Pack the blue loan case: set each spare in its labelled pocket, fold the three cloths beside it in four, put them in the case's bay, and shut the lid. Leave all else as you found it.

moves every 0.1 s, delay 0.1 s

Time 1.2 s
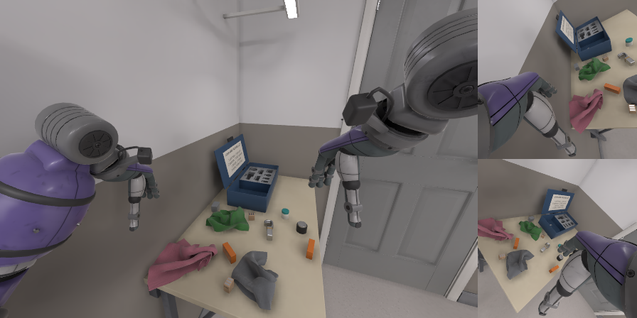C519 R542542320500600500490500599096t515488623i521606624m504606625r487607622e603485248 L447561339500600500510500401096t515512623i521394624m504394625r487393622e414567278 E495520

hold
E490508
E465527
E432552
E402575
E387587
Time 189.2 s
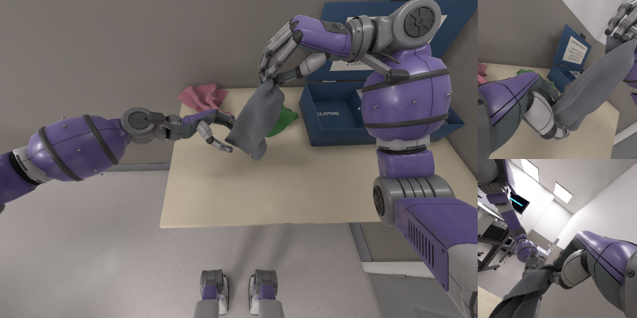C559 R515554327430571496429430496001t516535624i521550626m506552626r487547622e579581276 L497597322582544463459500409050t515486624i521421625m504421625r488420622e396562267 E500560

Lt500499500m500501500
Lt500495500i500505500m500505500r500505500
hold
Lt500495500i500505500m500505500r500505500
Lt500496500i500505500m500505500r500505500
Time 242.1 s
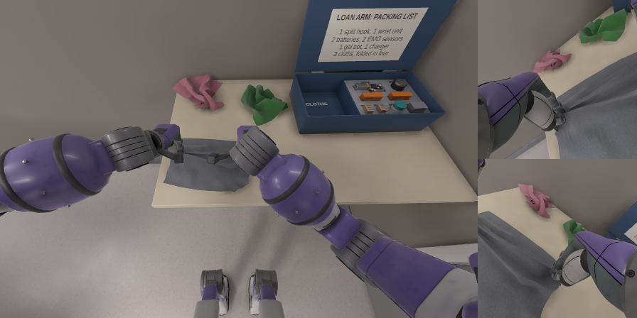C559 R505615325500600508501492600000t514542623i521547625m502549625r488547622e563597257 L455615325500600508498508400000t515465624i521452625m503455625r487453622e390560257 E500560

R502484507505499500500 L502484506505500500500
R503481509506499500500e505496509 L502481508506500500500
R504480509507499500500 L503480509507500499500
R504479510507500500500 L504480510507500499500
R504480511506500500500 L504480510506500500500e501495506
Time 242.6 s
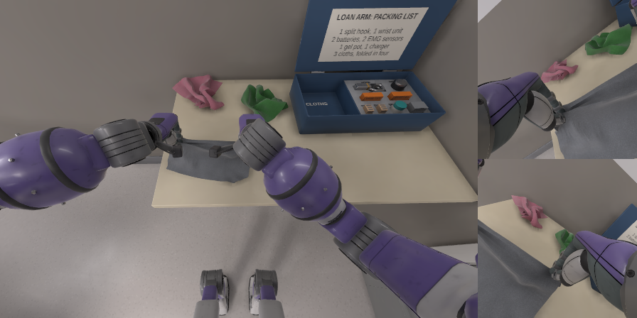C559 R506606329500598518500482598000t514542623i521547625m502549625r488547622e564595261 L456605330501598518498518402000t515465624i521452625m503455625r487453622e390559258 E500560

R503482511506499500500 L504481510506500500500
R504481512507499500500 L503482511507500500500
R504482512507499500500 L503483511507500500500
R504482512506499500500 L504482512506500500500
R504482513506499500500 L505482513506500500500
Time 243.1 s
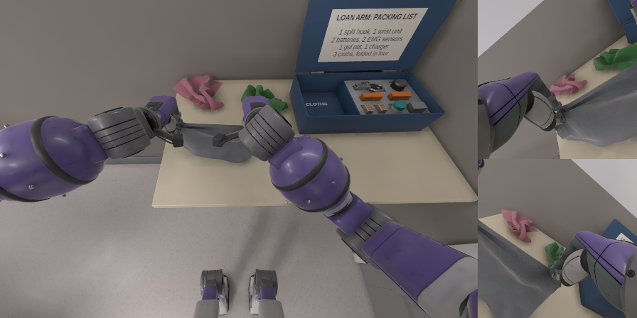C559 R508596336500595530499470595000t514542623i521547625m502549625r488547622e566593264 L458596336500595530498530405000t516465624i521452625m503455625r487453622e391559262 E500560

R504483514507499500500 L505483514506500500500
R505484514507499500500 L504484513507500500500
R505486513506499500500 L504486512506500499500
R503489510504499500500 L503489510505500499500
R502492508503499500500e505496506 L502492508
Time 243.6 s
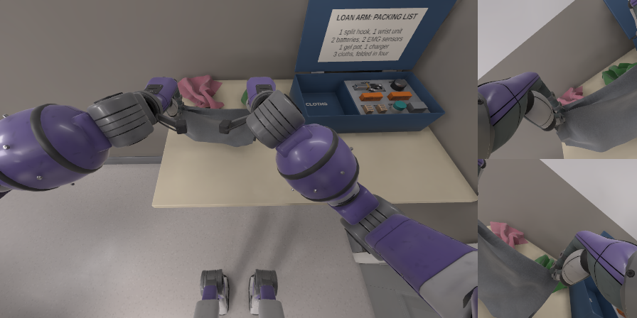C559 R511587344499592540497460591000t514542623i521548625m502549625r488547622e568591268 L461587343501592540498540408000t515465624i521452625m503455625r487453622e393559265 E500560

R501496505 L501495504502500500500
hold
hold
L500501500
hold
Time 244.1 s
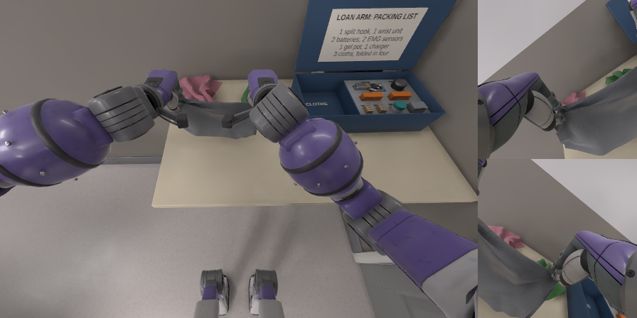C559 R511585345499591542496458591000t514542623i521548625m502549625r488547622e569590269 L461585345501591542498542409000t515465624i521452625m503455625r487453622e393559265 E500560

hold
hold
hold
hold
hold
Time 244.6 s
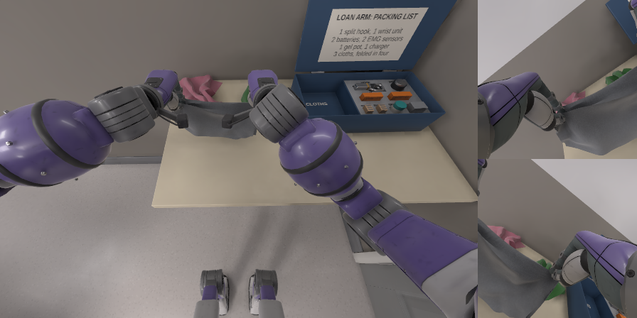C559 R511585345499591542496458591000t514542623i521548625m502549625r488547622e569590269 L461585345501591542498542409000t515465624i521452625m503455625r487453622e393559265 E500560

hold
hold
hold
hold
hold
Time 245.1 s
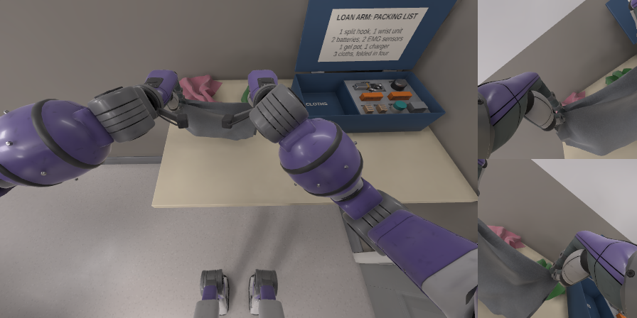C559 R511585345499591542496458591000t514542623i521548625m502549625r488547622e569590269 L461585345501591542498542409000t515465624i521452625m503455625r487453622e393559265 E500560

hold
hold
hold
hold
hold
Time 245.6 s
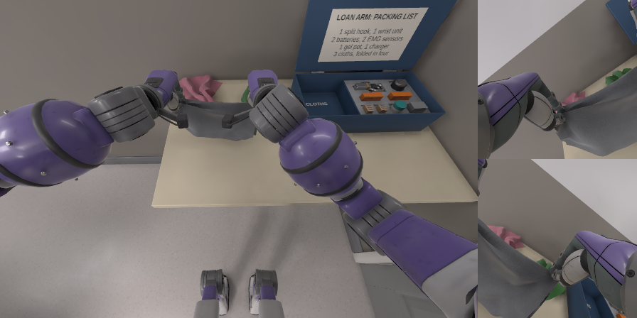C559 R511585345499591542496458591000t514542623i521548625m502549625r488547622e569590269 L461585345501591542498542409000t515465624i521452625m503455625r487453622e393559265 E500560

hold
hold
hold
hold
hold
R499500497499500500500 L499500497499500500500
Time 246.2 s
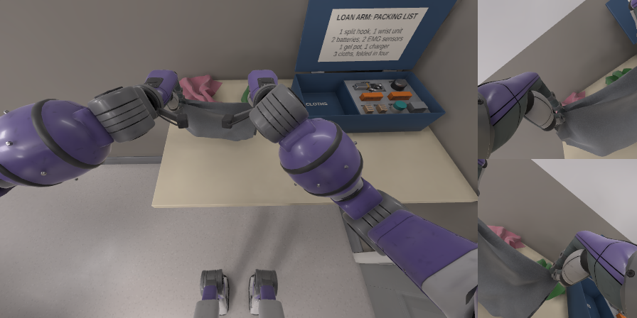C559 R511585345499591542496458591000t514542623i521548625m502549625r488547622e569590269 L461585345501591542498542409000t515465624i521452625m503455625r487453622e393559265 E500560

R497500493498499500500 L497500493498501500500
R495500489497499500500 L495500489497501500500e492491495
R493499486496499500500 L493499486496501500500
R492499485495499499500 L493499485495501500500
R492500484495499499500 L492499484495501501500
